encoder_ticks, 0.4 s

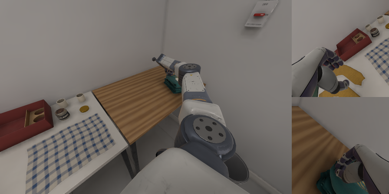R joints 89 70 -99 38 50 -67 77, 460 -869 99, -2 -20 -98, -12 -97 20, 0, tips 15 42 123, 21 56 126, 4 54 125, -13 50 122, -27 51 110. L joints 84 77 -57 131 73 -72 43, 485 265 267, 25 -6 -97, -94 22 -26, 41, tips 15 -18 124, 21 -75 126, 4 -75 125, -12 -75 121, -28 -77 109. Torso joints 626. Base. Head -52 40. Camera 103 -67 527, 47 -60 -64, -79 -62 0
3063,2847,919,2482,2618,1290,2928,0,15,42,123,21,56,126,4,54,125,-13,50,122,-27,51,110,3008,2922,1397,3539,2875,1227,2533,41,15,-18,124,21,-75,126,4,-75,125,-12,-75,121,-28,-77,109,626,0,0,2048,1456,2503

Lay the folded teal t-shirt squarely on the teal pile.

3042,2851,923,2487,2629,1301,2938,0,16,48,121,20,49,123,4,53,124,-13,50,122,-27,52,110,3008,2922,1397,3539,2875,1227,2533,42,15,-18,124,21,-75,125,4,-75,125,-12,-75,121,-28,-77,109,626,0,0,2048,1456,2503
